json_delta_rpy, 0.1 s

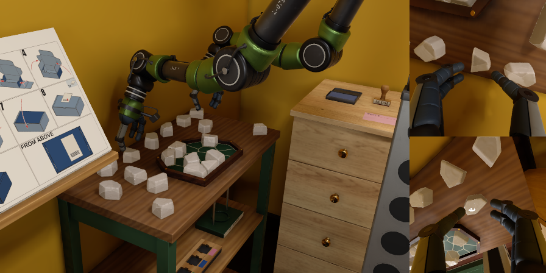R 580 -228 88, 0 0 -100, -46 -89 0, 45, tips 0 -31 146, 12 30 147, -12 30 147. L 648 122 67, 22 -14 -97, -10 98 -16, 49, tips 0 33 145, 12 -32 147, -12 -33 147. Base. Camera -119 1072 641, 43 -80 -42, -87 -49 4

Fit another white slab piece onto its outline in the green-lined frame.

{"right": {"grip": 0.36}, "left": {"position": {"x": 0.2, "y": -0.3, "z": -8.4}}}
